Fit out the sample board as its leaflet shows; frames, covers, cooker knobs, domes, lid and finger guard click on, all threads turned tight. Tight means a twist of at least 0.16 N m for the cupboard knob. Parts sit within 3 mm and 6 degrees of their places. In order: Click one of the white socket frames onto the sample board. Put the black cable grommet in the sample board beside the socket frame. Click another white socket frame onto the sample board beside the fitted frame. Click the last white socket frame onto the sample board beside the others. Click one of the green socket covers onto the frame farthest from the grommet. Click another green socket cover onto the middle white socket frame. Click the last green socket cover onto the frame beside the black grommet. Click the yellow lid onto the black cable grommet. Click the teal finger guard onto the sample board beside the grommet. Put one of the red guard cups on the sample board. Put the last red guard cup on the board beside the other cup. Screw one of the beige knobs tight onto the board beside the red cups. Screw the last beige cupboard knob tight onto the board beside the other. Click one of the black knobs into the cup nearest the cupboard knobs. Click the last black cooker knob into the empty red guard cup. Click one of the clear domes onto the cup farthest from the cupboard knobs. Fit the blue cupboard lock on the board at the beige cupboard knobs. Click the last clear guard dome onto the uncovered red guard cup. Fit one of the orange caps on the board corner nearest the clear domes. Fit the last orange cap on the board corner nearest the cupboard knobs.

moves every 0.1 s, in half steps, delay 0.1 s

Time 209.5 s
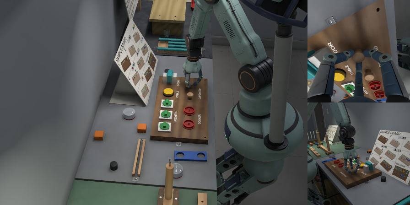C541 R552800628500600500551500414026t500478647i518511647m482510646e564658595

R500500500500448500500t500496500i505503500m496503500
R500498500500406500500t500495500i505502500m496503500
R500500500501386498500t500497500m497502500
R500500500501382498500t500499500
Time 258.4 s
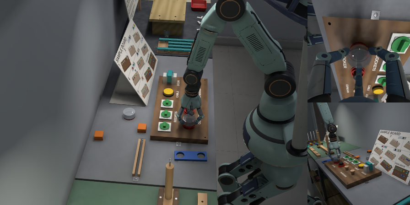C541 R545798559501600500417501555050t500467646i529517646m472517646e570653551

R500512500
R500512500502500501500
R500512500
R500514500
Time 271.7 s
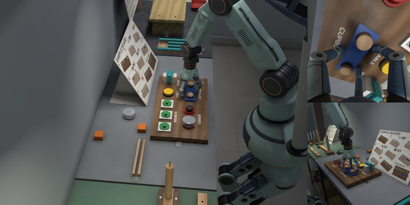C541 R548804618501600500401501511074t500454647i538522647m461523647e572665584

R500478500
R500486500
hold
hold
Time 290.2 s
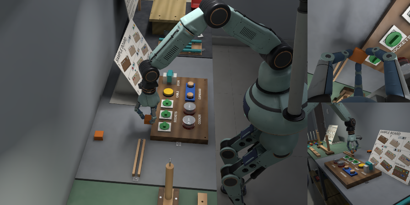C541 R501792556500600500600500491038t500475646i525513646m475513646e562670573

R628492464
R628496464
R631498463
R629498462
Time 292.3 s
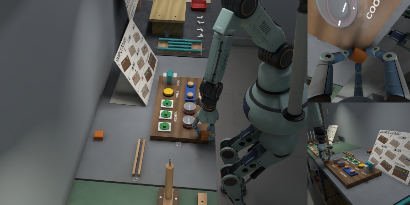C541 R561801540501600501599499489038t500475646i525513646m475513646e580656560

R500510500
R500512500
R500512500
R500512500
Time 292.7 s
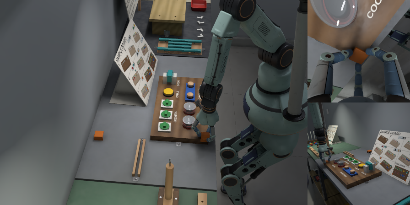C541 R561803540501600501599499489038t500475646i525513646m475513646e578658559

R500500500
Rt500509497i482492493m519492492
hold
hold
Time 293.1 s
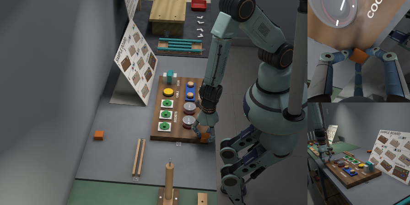C541 R561804540501600501599499489038t500475646i525513646m475513646e578659559

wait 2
Rt500508497i484493494m516494494
R500500500500502500500t500503499i493497498m507497498
Rt500499500i501500500m499500500
R500498500t500497500i502501500m498501500
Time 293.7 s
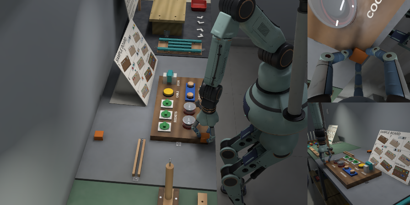C541 R561804540501600501599499488039t500474646i525513646m475513646e578659559

R500486500t500496500i504502500m497502500
R500474500500498500500t500492500i505504500m495504500
R500472500i504504500m496504500
R500476500i502503500
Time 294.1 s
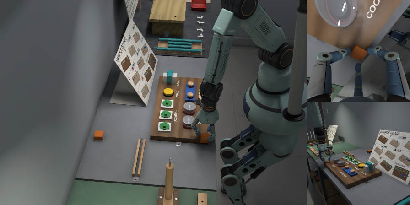C541 R561801540501600501599499489051t500467646i530516646m470516647e580657560

R500486500
hold
hold
hold
B502502500
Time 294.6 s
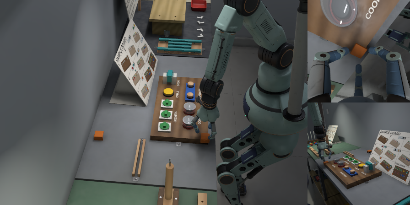C541 R561798540501600501599499489056t500465646i531518646m469518647e582654562

B508508500
B516516500
B525523500
B530528499
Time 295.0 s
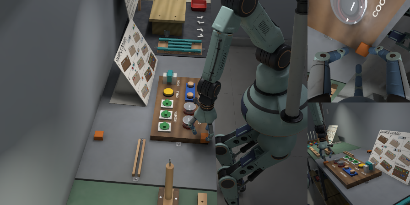C541 R556798536501600501599499489056t500465646i531518646m469518647e578654559

R498502499500500500500 B532531499
B531530500
B528527500
B522521500
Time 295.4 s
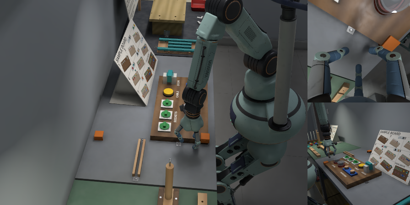C541 R541798524501600501599499489056t500465646i531518646m469518647e563654548

B514514500
hold
hold
hold
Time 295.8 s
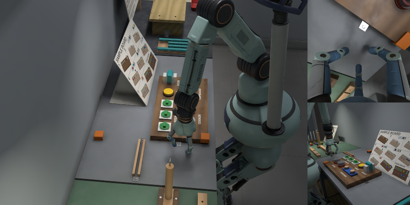C541 R535799520501600501599499489056t500465646i531518646m469518647e556654542

hold
hold
hold
hold
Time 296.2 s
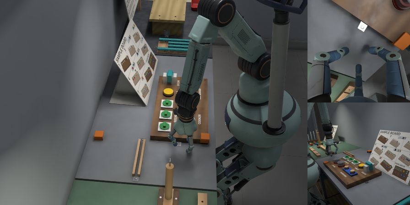C541 R535798520501600501599499489056t500465646i531518646m469518647e556654542

R490480503500510500500t500493500i505503500m495504500
R475464506500524500500i506504500m494504500
R441464518500548500500
R407476530500572500500
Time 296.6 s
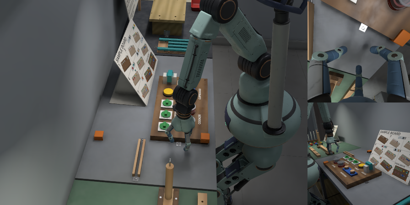C541 R533794521501600501598499481064t500460646i535520646m465520647e558652545

R394488530500584500500
R398498528500588500500
R406502529502590501500
R408502529502590501500
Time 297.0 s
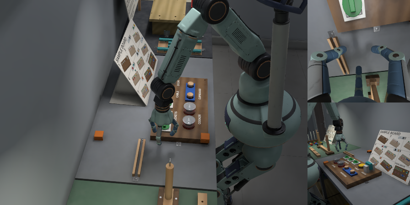C541 R509791528501600500563499423069t500458646i537522646m463522647e552655550

R412502527502588501500
R415502526502588501500
R416502525500588503500
R416502525500590503500
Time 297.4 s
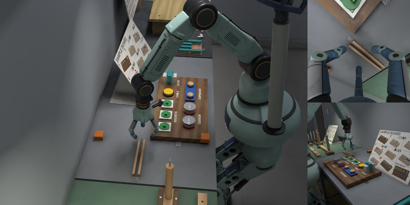C541 R493792533501600501510500401069t500458646i537522646m463522647e544662552

R419502524500590500500
R416504525500590500500
R412504527500588503500
R410502527500588503500
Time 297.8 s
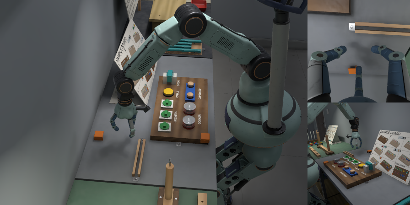C541 R472792539501600500438501421069t500458646i537522646m463522647e536671554

R404504528500590503500
R401510528502588501500
R406520529500578500500
R414530525499566502500
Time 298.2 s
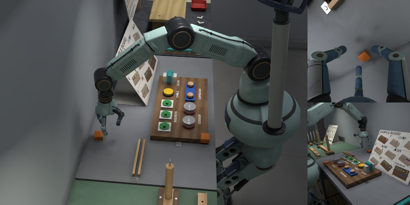C541 R451794545502600501403502476069t500458646i537522646m463522647e526686556

R444536518500544503500
R475536506500524503500
R493524500
R497510500
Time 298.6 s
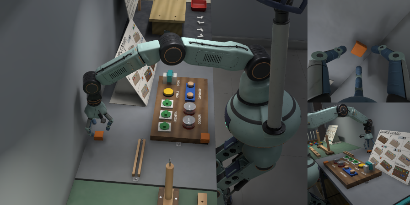C541 R441801548501600500400501505069t500458646i537522646m463522647e519704558

R500504500
hold
hold
hold
R500516500t500504500i496497500m504497500
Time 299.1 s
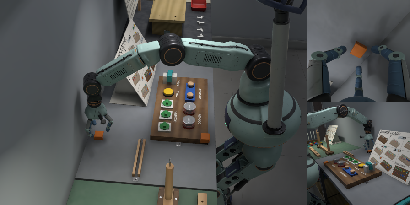C541 R441802548501600500400501505069t500458646i537522646m463522647e519704558

R502534501
R502534501t500504500m504497500
R500524500t500504500i496498500m504498500
R500512500t500504500i496498500m505498500
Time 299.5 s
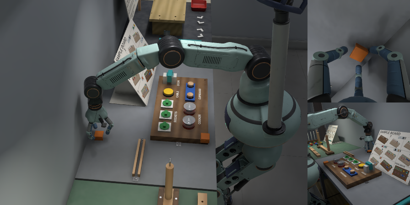C541 R441807548501600500400501504061t500461646i534519646m466519647e519708558

Rt500504500i496498500m505498500
Rt500504500i496498500m504497500
Rt500504500i496498500m504497500
Rt500504500i496498500m504497500
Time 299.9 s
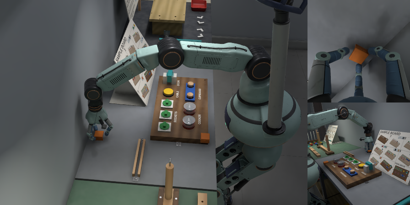C541 R441809548501600500400501504052t500466646i530517646m471517647e518709558

Rt500504500i496498500m504498500
Rt500504501i501500500m501500500
Rt500504501i501500500m500501500
Rt500504500
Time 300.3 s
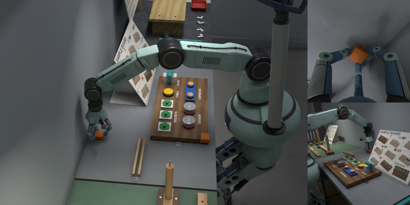C541 R441809548501600500400501504044t500471646i527515647m474514647e518709558

Rt500501499i498499499m503499499
Rt500505498i492496498m509495497
Rt500509496i486492495m515491494
R500496500t500512495i483491493m517490492
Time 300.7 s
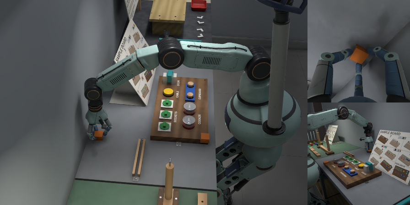C541 R441809548501600500400501504042t500474646i527515646m475515646e518709558

R500476500m517491493
R506454505500504500500
R537444528500522500500i484492494
R570448553500540500500
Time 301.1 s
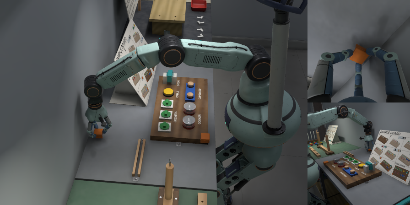C541 R441804548501600500400501506038t500476645i526514646m476513646e519704558

R593464570500554500500m516492493
R603480576500560500500
R607490578500566500500
R605492577500570497500
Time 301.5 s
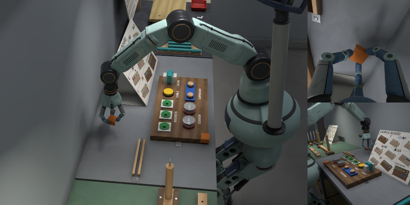C541 R457796560500600500407499536038t500476645i526514646m476513646e529680565

R607494578500576497500
R605494580500578497500
R605494580500580497500
R605494577500582500500
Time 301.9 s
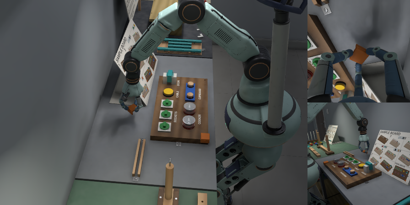C541 R483794579500600500445500583038t500476645i526514646m476513646e539665574

R605494577501584498500
R604492578500584497500
R605492580500586497500
R607494578501586498500m517493494
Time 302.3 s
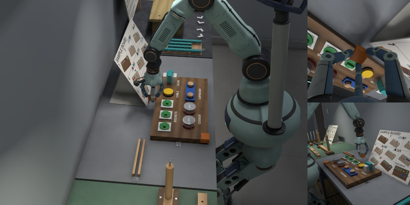C541 R506793596500600500504500600038t500476645i526514646m476513646e550656582

R605494577501584498500
R605494580501582498500
R607494581501580498500
R607494581501578498500
